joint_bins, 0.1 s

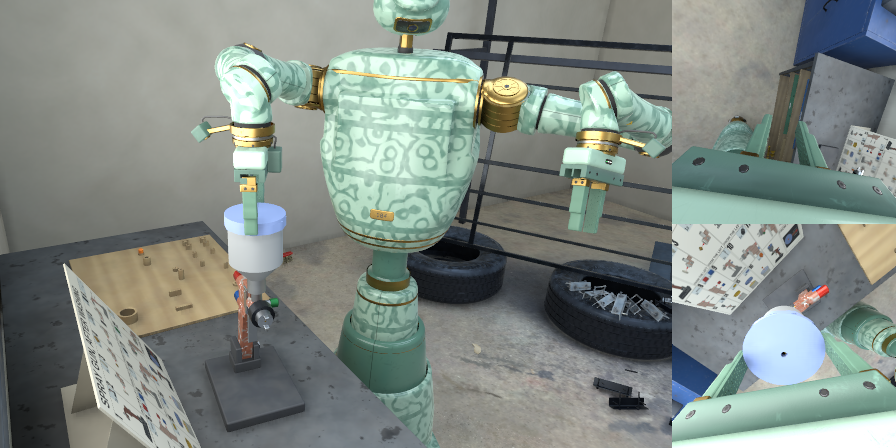R joints 108 8 -109 46 147 -107 139, 592 -117 389, 0 1 -100, -94 -35 0, 100. L joints 59 80 -40 119 -134 111 -131, 417 403 393, 34 0 -94, 72 -64 26, 34. Torso joints 462. Base. Camera 1327 259 708, -88 -28 -37, -32 95 4

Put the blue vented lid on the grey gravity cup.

126 128 130 127 126 128 121 254 129 127 128 128 127 129 128 78 128 128 128 128
